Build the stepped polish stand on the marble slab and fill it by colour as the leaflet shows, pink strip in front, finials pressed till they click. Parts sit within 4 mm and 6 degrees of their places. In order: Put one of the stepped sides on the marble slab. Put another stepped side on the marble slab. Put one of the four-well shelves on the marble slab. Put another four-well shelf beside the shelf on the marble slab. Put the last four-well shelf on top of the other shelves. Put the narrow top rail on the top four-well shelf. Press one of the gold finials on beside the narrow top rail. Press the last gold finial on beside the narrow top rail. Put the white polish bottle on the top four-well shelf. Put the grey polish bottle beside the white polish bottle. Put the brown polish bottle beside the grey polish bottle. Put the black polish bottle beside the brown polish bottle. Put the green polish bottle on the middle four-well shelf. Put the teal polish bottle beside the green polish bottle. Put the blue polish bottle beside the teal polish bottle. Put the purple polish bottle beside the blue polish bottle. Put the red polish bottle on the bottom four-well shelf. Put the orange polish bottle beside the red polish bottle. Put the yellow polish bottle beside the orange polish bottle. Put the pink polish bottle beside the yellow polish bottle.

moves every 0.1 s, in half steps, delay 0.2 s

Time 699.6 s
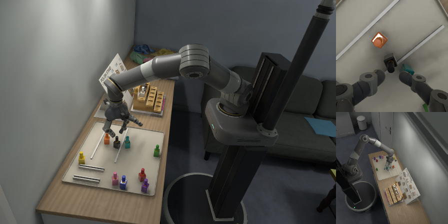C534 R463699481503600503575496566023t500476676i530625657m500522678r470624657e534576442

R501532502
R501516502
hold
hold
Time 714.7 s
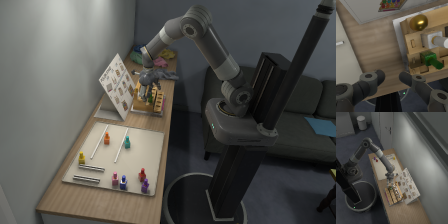C534 R492684545502600505536494593023t500476676i530622659m500522678r470622659e537552481

R472518392498480501500
R472518392498480501500t500499500
R473518391499482498500
R472518392499482498500
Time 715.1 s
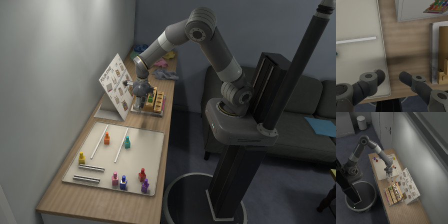C534 R485689518501600505520495598023t500476676i530624657m500522678r470624657e540552470

R472518392498482501500
R473518393498484501500
R476516401498486501500
R478516415498488501500
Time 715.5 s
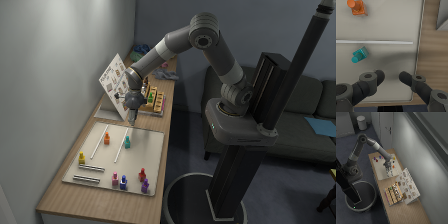C534 R480692497501600505508495600024t500475676i530624657m500522678r470624657e542555459

R485522443
R491524473500496500500
R497516490
hold
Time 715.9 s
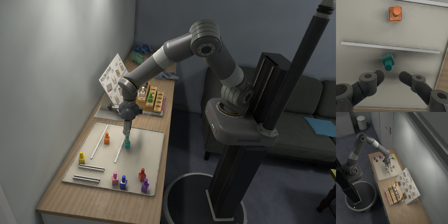C534 R476697484500600506502494600024t500475676i530624657m500522678r470624657e541559453

hold
hold
R501520502
R501540502e481522495
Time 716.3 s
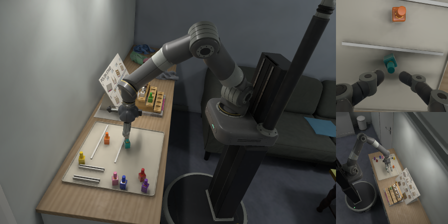C534 R476697483500600505502495600024t500475676i530624657m500522678r470624657e541559453

R500542503e479524496
R500534500e483518498
R500518500498500501500e490510500
R500504500
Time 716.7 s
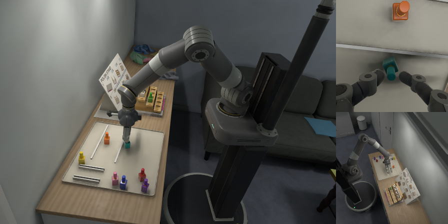C534 R476706483500600505502495600024t500475676i530624657m500522678r470624657e536564452

hold
hold
R500502500t500504500m500496500
Rt500505500m500495500
Rm500495500
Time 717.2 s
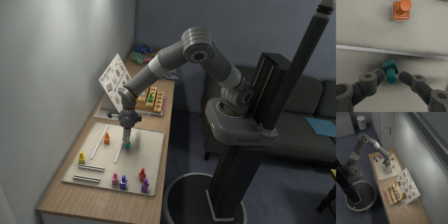C534 R476706483500600505502495600024t500475676i530624657m500522678r470624657e536564452

Rt500505500m500495500
Rt500505500m500495500
R500498500m500495500
R500480500t500502499m500495498
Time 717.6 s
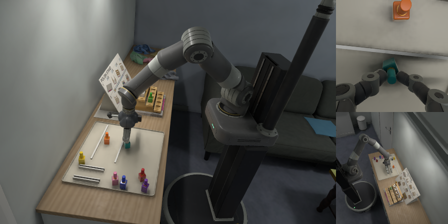C534 R476706483500600505502495600013t500480676i530624657m500517678r470624657e536564452

R500458503t500507497i500494505m500487494r500495505
R504434515500504500500t500512495i500493506m500479490r500493506
R508418532500506500500t500514494i500493506m500479490r500493506
R515426563500508500500t500515494i500492506m500479490r500492506
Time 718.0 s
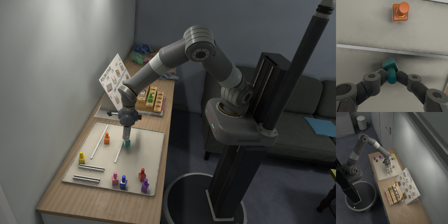C534 R476700484500600505502495600010t500481676i530622659m500515678r470622659e540559453

R520444589502510499500t500514494i500492506r500492506
R524462606500512497500i500492506r500492506
R524470609499514498500i500492505r500492505
R525474611500514500500i500492505r500492505
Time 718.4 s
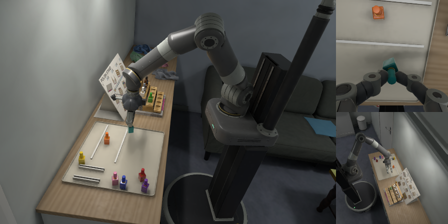C534 R480685499500600505509495599009t500482675i530613667m500514678r470613666e545551462

R527474609502514499500i500493504
R527474609502514499500i500493504r500493504
R525474611502516499500
R525474611500516500500i500495502
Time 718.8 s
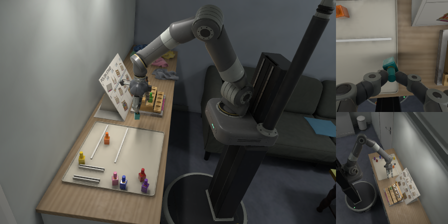C534 R486680524501600504520496598009t500482675i530604672m500514678r470605672e544548473

R525474611500514500500
R525474611502514499500i500497501r500498501
R527474609502516499500i500496502m500479491
R527474609500514500500
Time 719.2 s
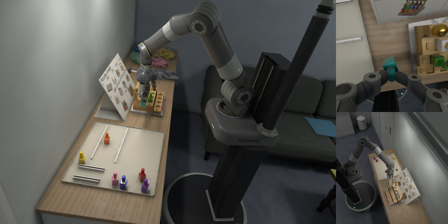C534 R491674548501600504531496595009t500482675i530598675m500514678r470600674e541548485

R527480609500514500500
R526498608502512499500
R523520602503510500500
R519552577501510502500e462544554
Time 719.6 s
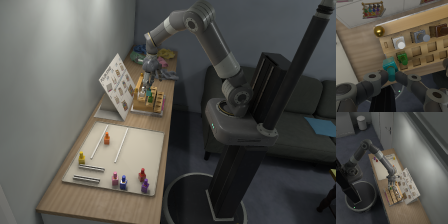C534 R498670576502600504542496591009t500482675i530594677m500514678r470599675e537551498

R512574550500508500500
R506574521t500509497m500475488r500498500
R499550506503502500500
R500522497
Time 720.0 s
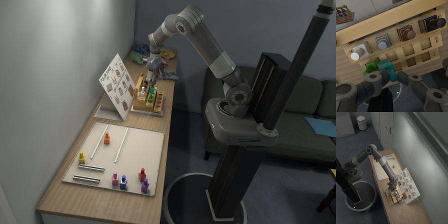C534 R501681588503600503547496588009t500483675i530594677m500516678r470599675e529561508

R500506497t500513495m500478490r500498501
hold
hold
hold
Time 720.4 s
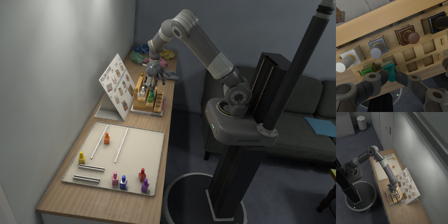C534 R501686588503600504548495588009t500482675i530594677m500514678r470596676e528562508

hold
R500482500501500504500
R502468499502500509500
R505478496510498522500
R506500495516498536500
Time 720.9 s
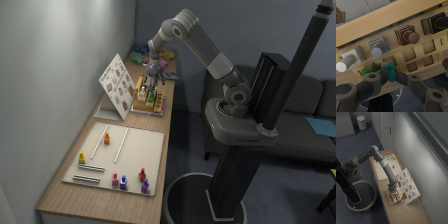C534 R501683588500600505548496588009t500482675i530594677m500514678r470595676e531559508

R507512497515500531500
R507516499510500522500
R502512499506500513500
R502502499
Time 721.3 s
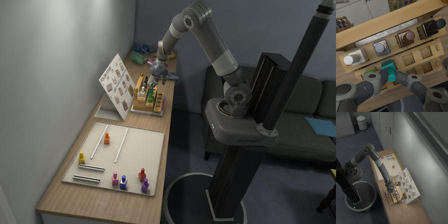C534 R502683588479597514548497588009t500482675i530594677m500514678r470595676e542549510

hold
hold
R498500501499502493500
R497500500500502484500
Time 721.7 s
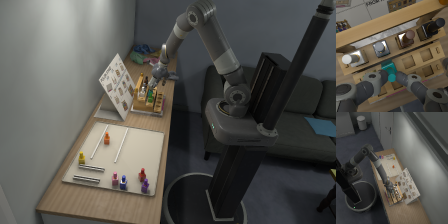C534 R502684587476596516548497588009t500482675i530594677m500514678r470595676e543548511

R494500499501502479500
R494500499501504479500
R496500501502502480500
R498500501502502483500
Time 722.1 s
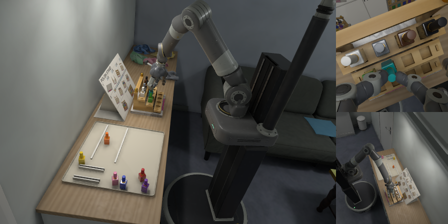C534 R501684588487598516549492587009t500482675i530594677m500514678r470595676e535554504

R500500500500502490500
R500500500
hold
hold
